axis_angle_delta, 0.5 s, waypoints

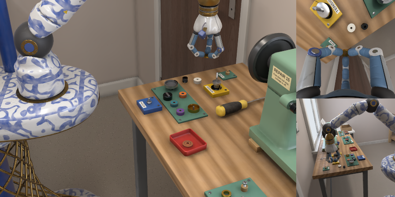R 592 89 77, 1 0 -100, -61 79 0, 15, tips 0 -16 133, 13 8 133, -13 8 133. Base. Camera 306 -1210 738, 6 85 -53, 100 -8 -3

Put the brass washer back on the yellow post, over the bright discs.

position: 0.4 -3.4 2.4; rotation: -0.02 0.01 1.00 21.4; gripper: 0.0; thumb: 0.0 0.2 -0.1; index: -0.4 -0.2 -0.3; middle: 0.5 -0.3 -0.3
base: 0.1 0.0 0.0
